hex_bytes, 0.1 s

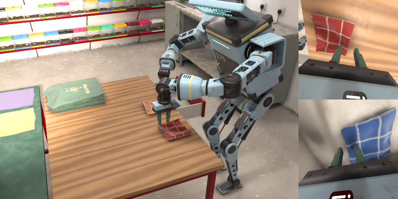R 92 1032 1782, 0 100 -2, 35 -1 -94, 34. L 61 834 1198, 0 100 0, -92 0 -39, 36. Base. Camera 1693, -1 50 86, 100 2 0

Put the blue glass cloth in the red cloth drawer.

80E7A77EF8137FC801B0B800800800800800800AC0800800800
